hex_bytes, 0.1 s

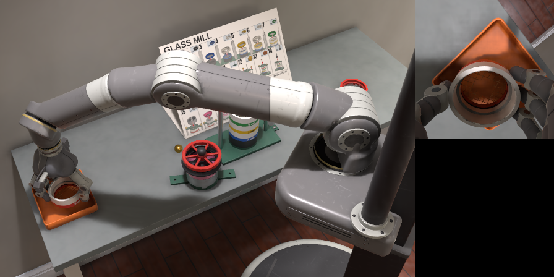R -418 1177 911, 0 100 0, -95 0 30, 85, tips 0 -56 176, 30 44 178, 0 52 178, -30 44 178. Base. Camera 1235, -1 73 68, 100 2 0

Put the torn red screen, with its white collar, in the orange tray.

7F88018528008008008AA800800800800800800800800800800800800800800800
